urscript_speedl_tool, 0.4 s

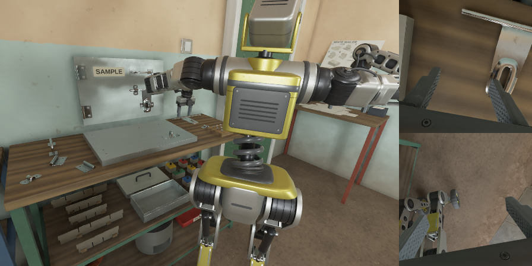R 615 160 793, 0 100 0, 96 0 -26, 110. L -77 355 1209, -10 99 12, 77 0 64, 70. Base. Camera 415, 2 36 93, 100 -6 0

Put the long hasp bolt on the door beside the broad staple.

speedl(in_tool([0.000, 0.000, 0.000, 0.00, 0.00, 0.00]), a=5) # right
rq_move(0) # right
speedl(in_tool([0.123, 0.150, 0.055, 0.00, 0.21, 0.00]), a=5) # left
rq_move(93) # left
set_base([0.000, 0.000, 0.000])
